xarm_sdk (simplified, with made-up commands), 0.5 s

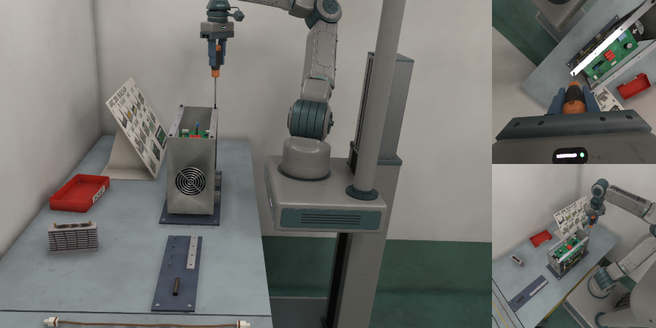R 340 -183 402, -1 1 -100, 62 78 0, 33. Base. Camera 320 1250 639, -6 -92 -38, -100 4 6
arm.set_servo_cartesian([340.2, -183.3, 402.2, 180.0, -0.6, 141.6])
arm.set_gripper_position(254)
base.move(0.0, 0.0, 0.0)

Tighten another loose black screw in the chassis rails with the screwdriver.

arm.set_servo_cartesian([341.2, -183.6, 400.1, 179.8, -0.1, 97.9])
arm.set_gripper_position(175)
base.move(0.1, 0.0, 0.0)
